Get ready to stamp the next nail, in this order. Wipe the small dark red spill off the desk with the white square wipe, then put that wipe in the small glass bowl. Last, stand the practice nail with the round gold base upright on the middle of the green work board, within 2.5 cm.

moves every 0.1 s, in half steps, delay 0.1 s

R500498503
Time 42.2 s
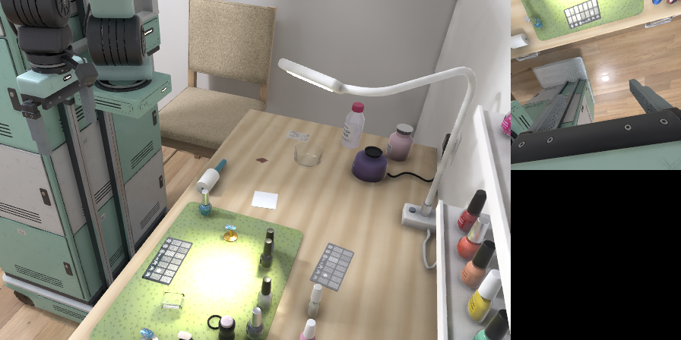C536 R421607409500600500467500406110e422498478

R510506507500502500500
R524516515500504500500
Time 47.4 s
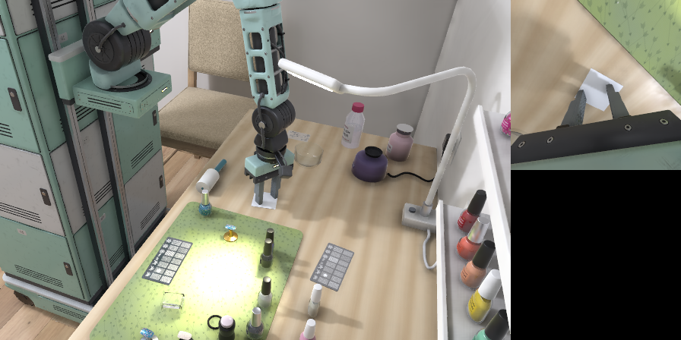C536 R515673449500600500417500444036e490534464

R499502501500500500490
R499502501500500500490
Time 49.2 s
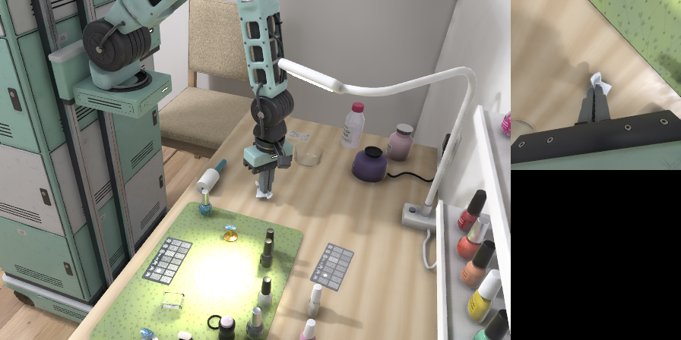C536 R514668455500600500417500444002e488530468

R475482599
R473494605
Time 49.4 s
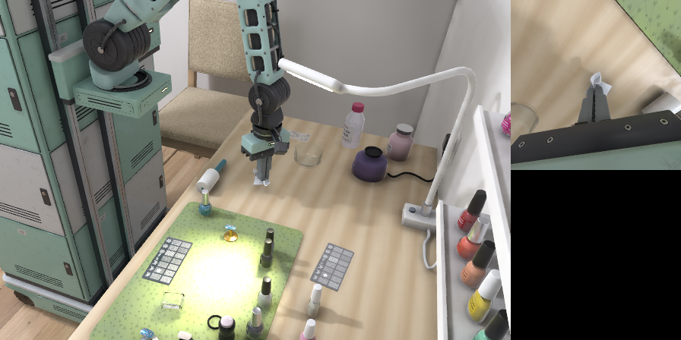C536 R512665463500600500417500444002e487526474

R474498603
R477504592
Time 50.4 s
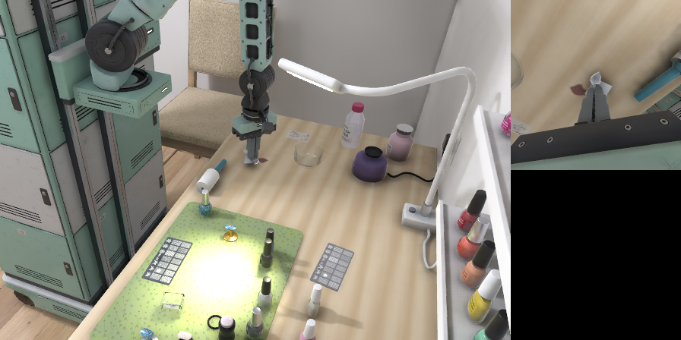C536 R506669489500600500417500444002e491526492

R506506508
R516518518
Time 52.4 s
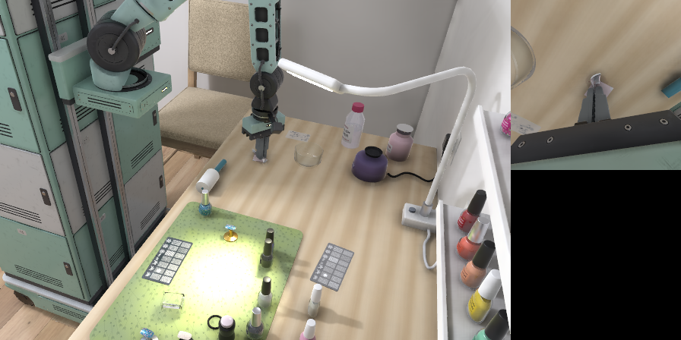C536 R513673497500600500417500444002e495531499

R525502480
R512502467
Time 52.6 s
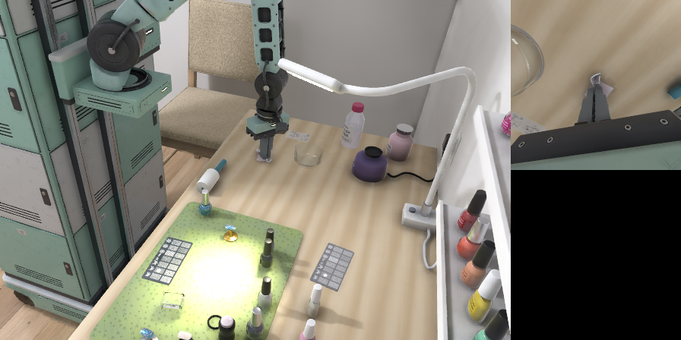C536 R516673496500600500417500444002e495531500

R494502466
R476502473
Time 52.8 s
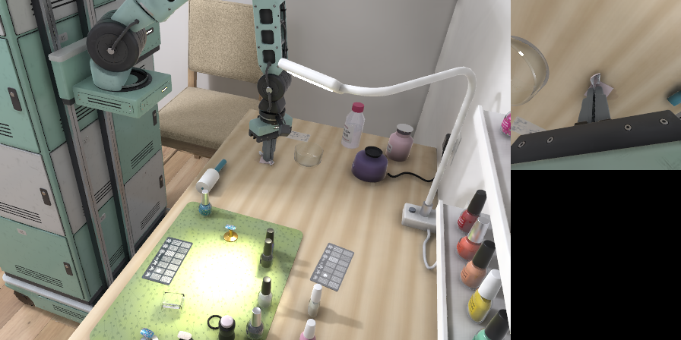C536 R517673493500600500417500444002e495532498

R466502486
R462502505
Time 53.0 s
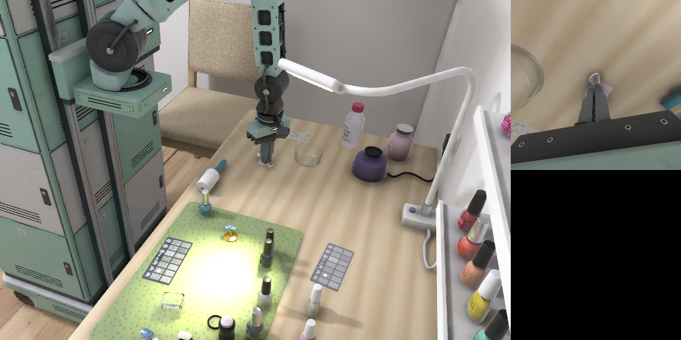C536 R515673491500600500417500444002e495531495

R470502521
R483502534
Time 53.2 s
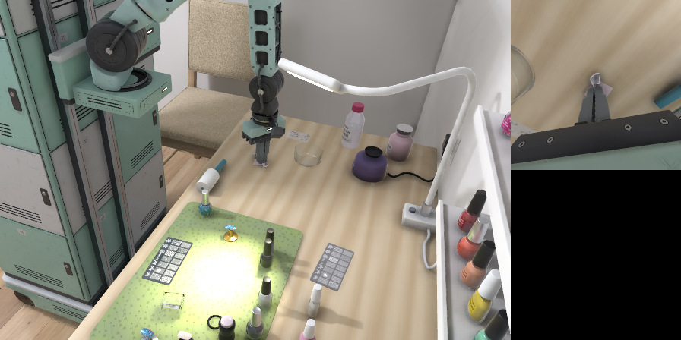C536 R512673491500600500417500444002e495531494

R502502533
R519502527
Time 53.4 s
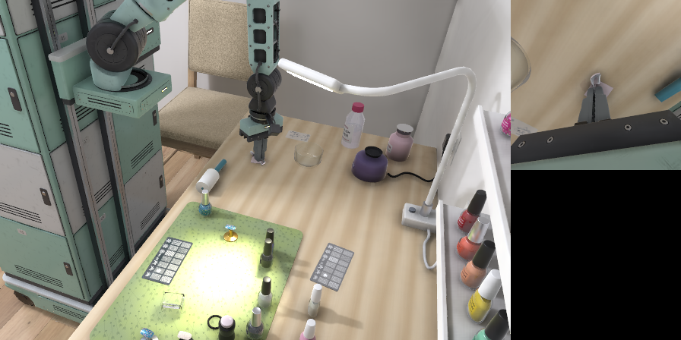C536 R511673495500600500417500444002e494530496

R530502512
R531502497
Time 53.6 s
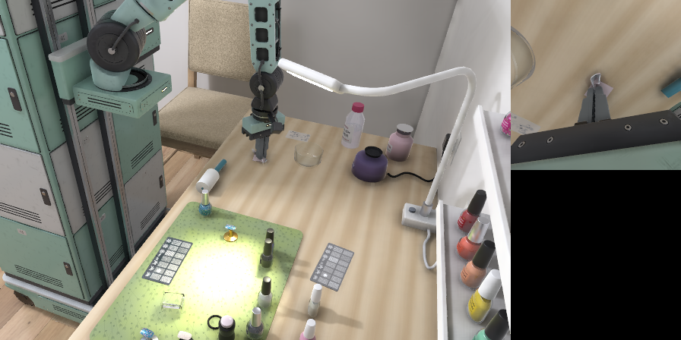C536 R513673497500600500417500444002e495531499

R522502480
R512502467
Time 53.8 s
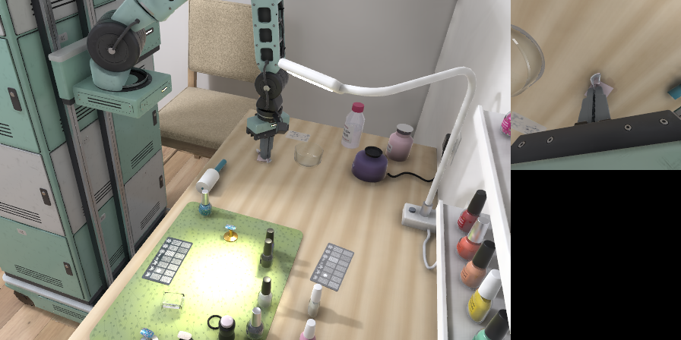C536 R516673496500600500417500444002e495531500

R494502466
R477502472
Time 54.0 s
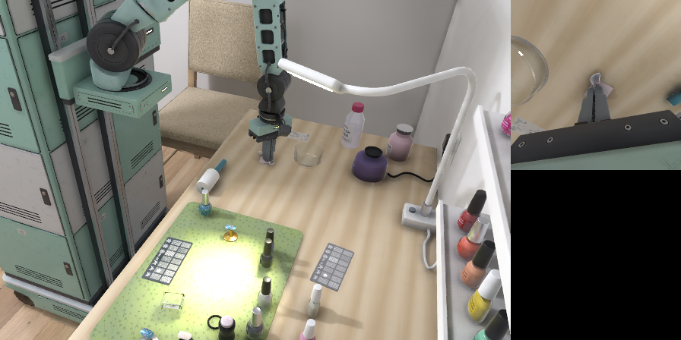C536 R517673493500600500417500444002e495532498

R467502488
R463502506
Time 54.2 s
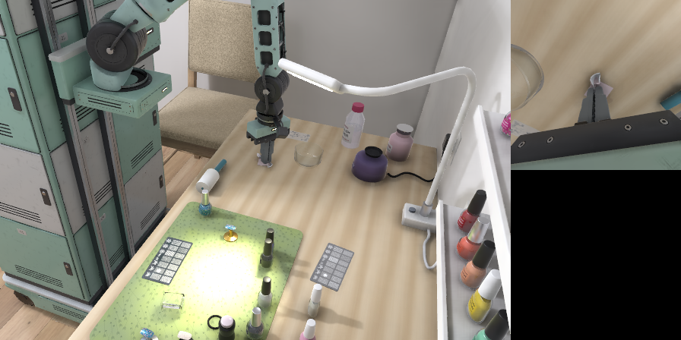C536 R515673491500600500417500444002e495531495

R470502521
R483502531
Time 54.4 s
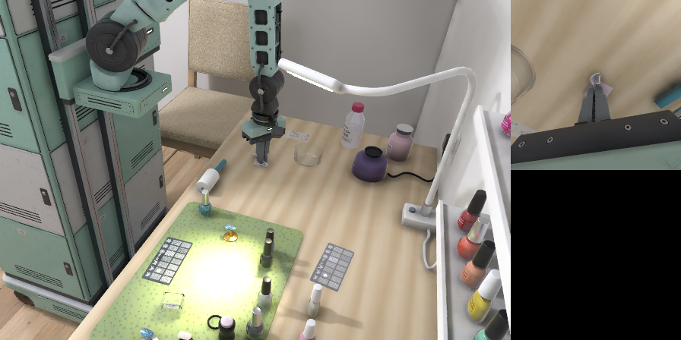C536 R512673492500600500417500444002e495531494

R500502534
R517502528
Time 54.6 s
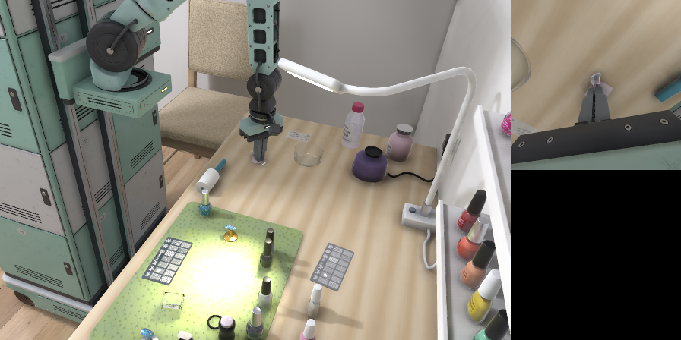C536 R511673494500600500417500444002e494530496

R527502513
R531502494
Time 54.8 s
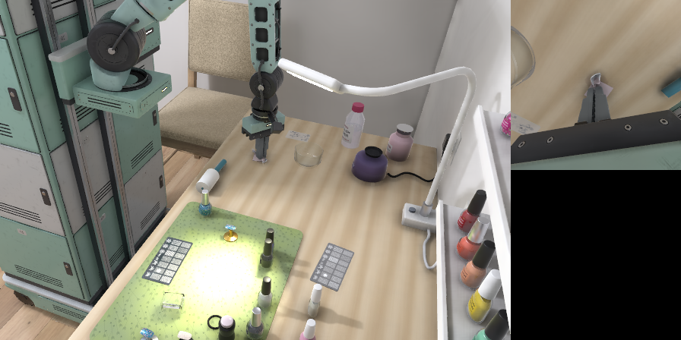C536 R513673497500600500417500444002e495531499

R522502480
R510502470
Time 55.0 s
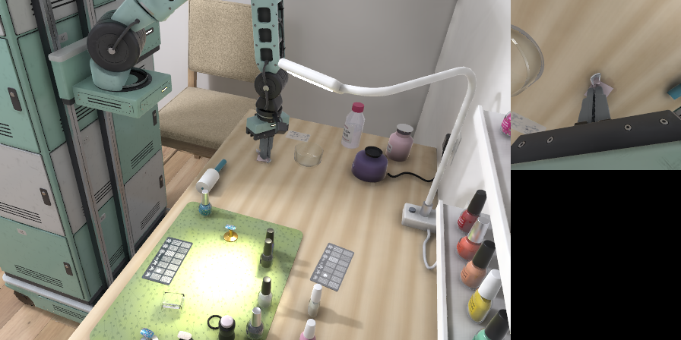C536 R516673496500600500417500444002e495531500

R493502470
R479502476
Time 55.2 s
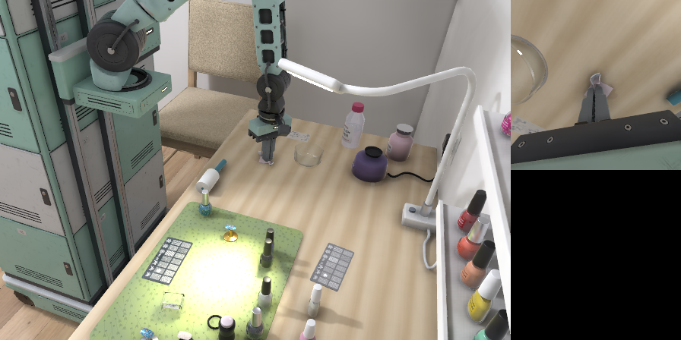C536 R517673493500600500417500444002e495532498

R473502490
R472502506
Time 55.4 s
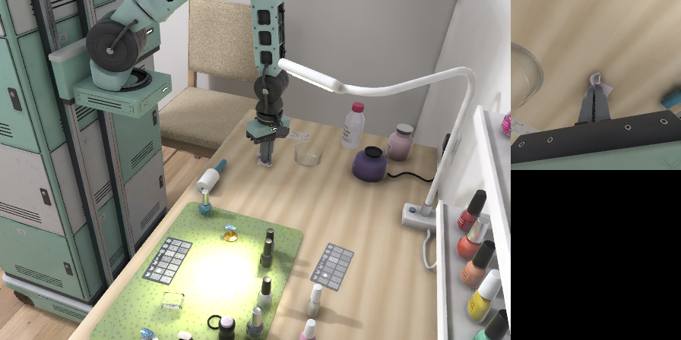C536 R515673491500600500417500444002e495531495

R478502517
R487502524
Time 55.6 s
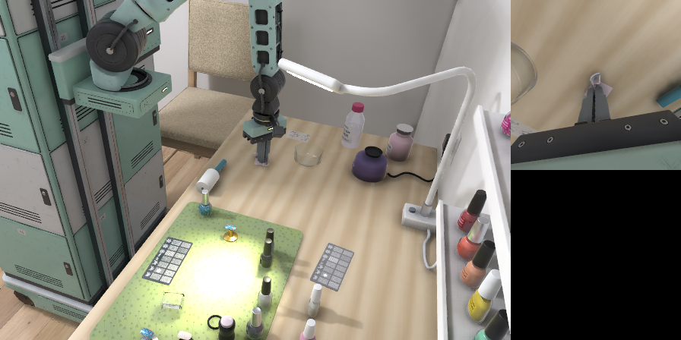C536 R513673492500600500417500444002e495531495

R496502521
hold
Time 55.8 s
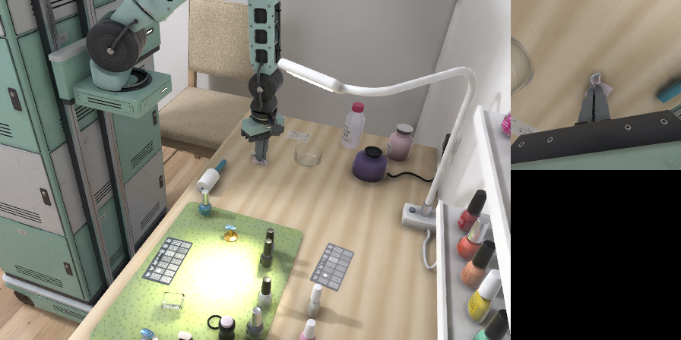C536 R512673494500600500417500444002e495531497

hold
hold
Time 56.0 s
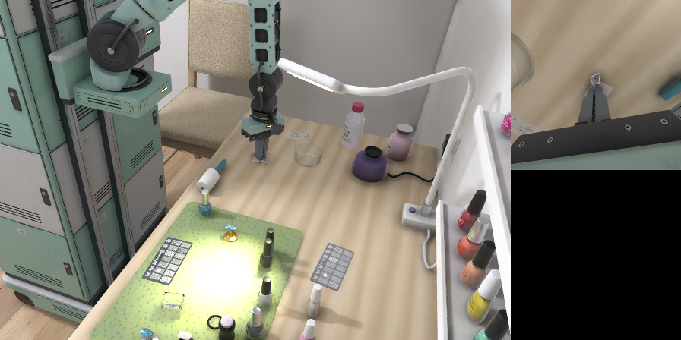C536 R512673495500600500417500444002e495531498

R501482501
R506462503
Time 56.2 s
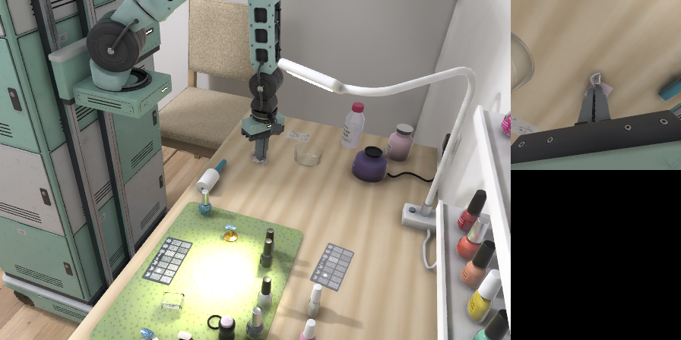C536 R512673495500600500417500444002e495531498

R518436501
R533426501
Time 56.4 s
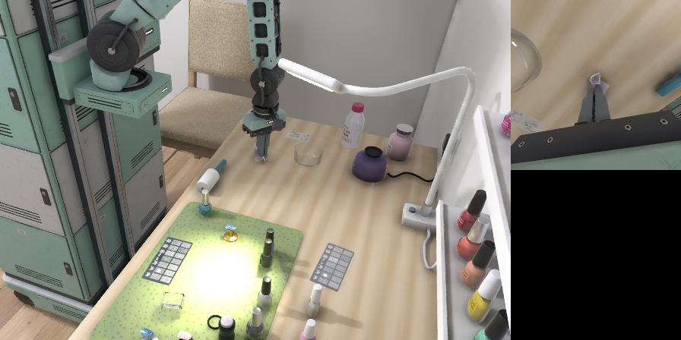C536 R513669495500600500417500444002e492528498

R561428498
R582446496
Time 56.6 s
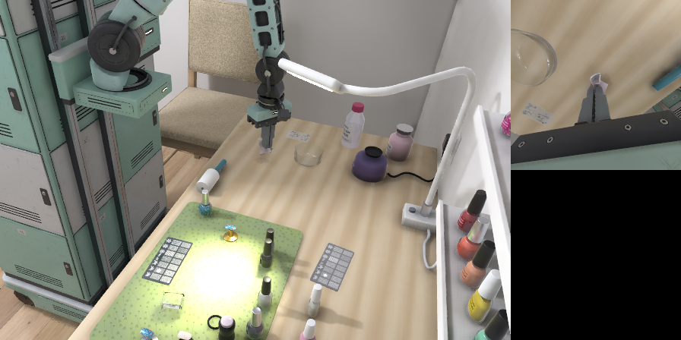C536 R517661495500600500417500444002e488523501

R598470495
R599488496
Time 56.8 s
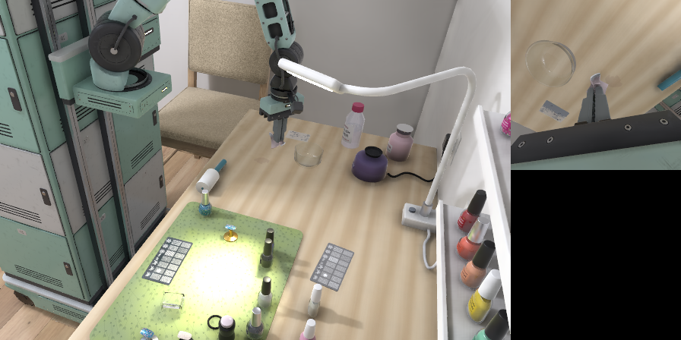C536 R526656494500600500417500444002e486522503

R586500498
R575502498
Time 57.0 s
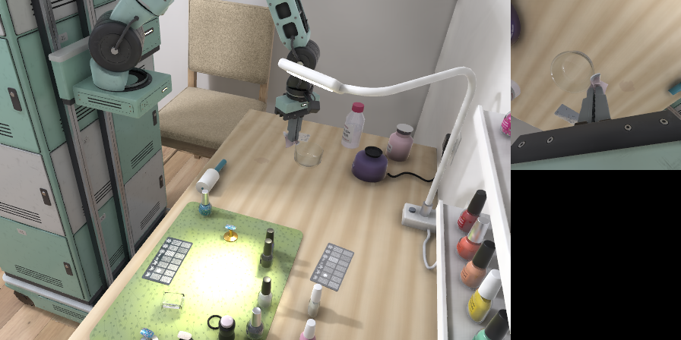C536 R535656494499600500417500444002e489525504

R557502500
R541500498
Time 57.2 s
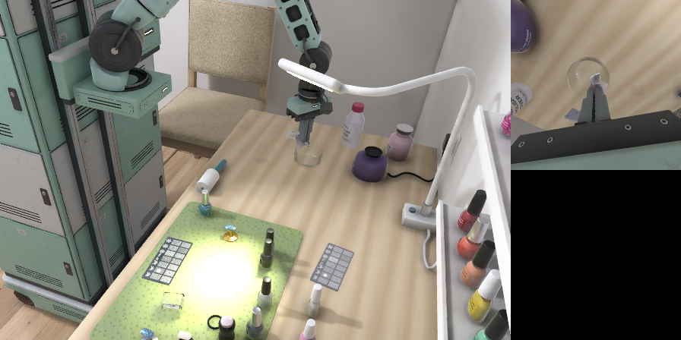C536 R542656494500600500417500444002e492528504

R521500498
hold
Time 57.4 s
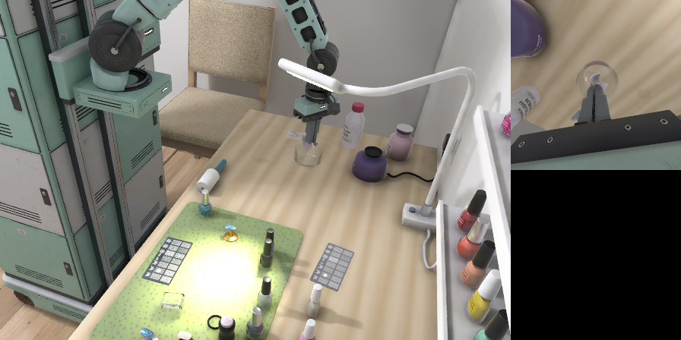C536 R546656493500600500417500444002e494530504

hold
hold
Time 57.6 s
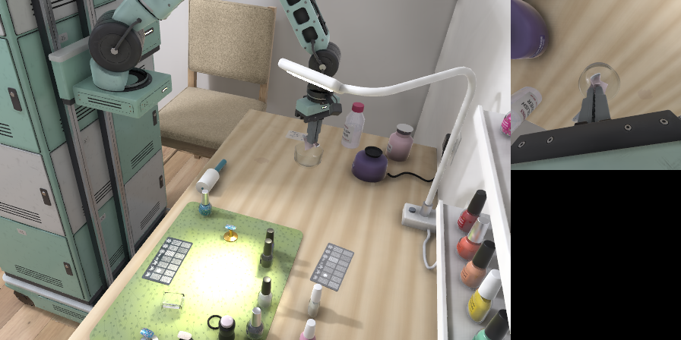C536 R546656493500600500417500444002e494531504

R496516501
R494536503
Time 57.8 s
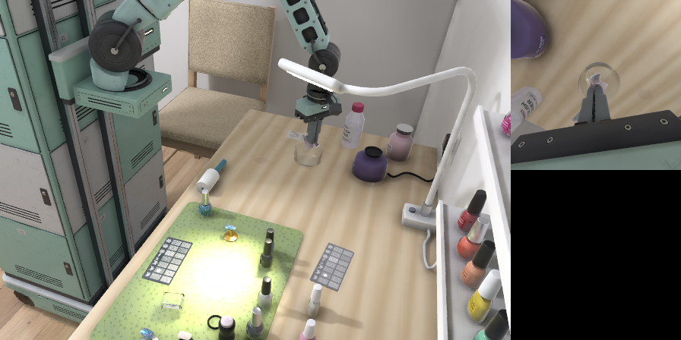C536 R546656493500600500417500444002e494531504

R493554501
R497556500
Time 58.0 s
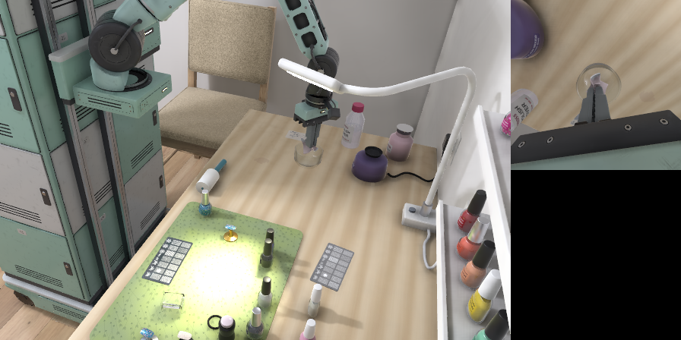C536 R546661494500600500417500444002e496532504

R497550500
R499536501500500500514
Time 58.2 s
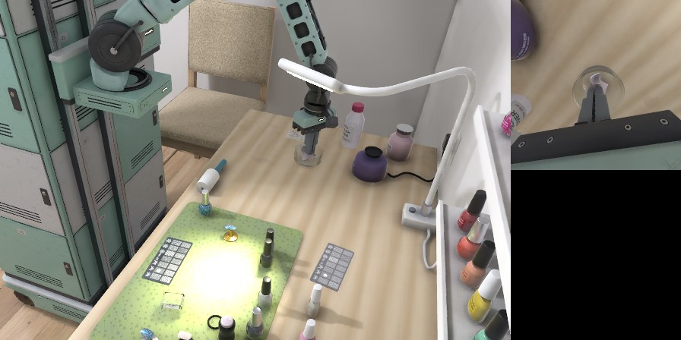C536 R546667493500600500417500444002e498536503

R499520501
hold
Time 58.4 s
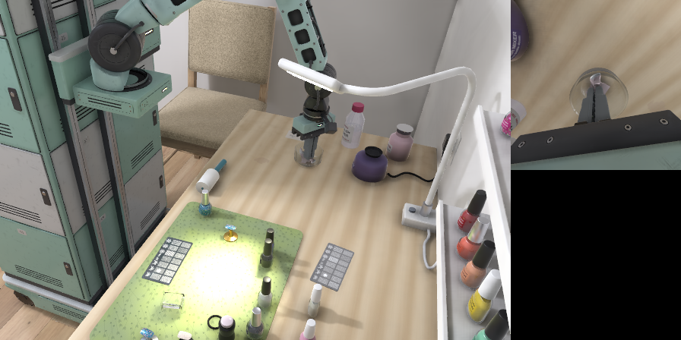C536 R546670494500600500417500444002e501539503

hold
hold
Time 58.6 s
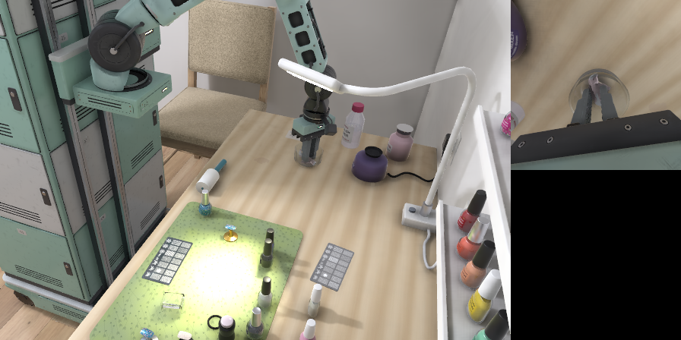C536 R546671493500600500417500444016e501540503

hold
R499476501
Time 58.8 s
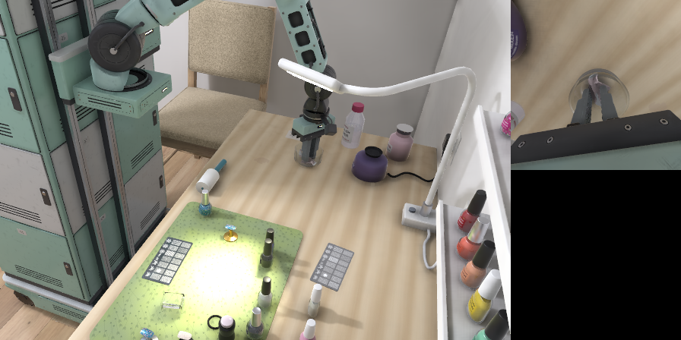C536 R546671493500600500417500444016e501540503

R499452501
R500434500
